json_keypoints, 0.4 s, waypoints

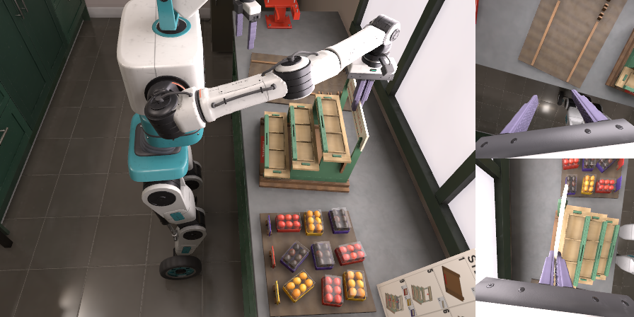R 621 -104 1072, 2 -5 -100, -98 18 -3, 4. L 329 350 1029, 0 0 -100, 34 -94 0, 86. Base. Camera 117 -841 1816, 11 60 -79, 99 -13 4
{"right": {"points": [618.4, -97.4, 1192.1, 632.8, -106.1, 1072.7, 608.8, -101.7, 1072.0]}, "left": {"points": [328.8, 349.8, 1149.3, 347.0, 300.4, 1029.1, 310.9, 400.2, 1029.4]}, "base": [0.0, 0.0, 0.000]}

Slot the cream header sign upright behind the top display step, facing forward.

{"right": {"points": [620.4, -103.1, 1178.2, 629.8, -111.6, 1058.4, 610.2, -108.0, 1058.3]}, "left": {"points": [329.5, 349.6, 1149.1, 347.6, 300.3, 1028.8, 311.5, 400.1, 1029.3]}}
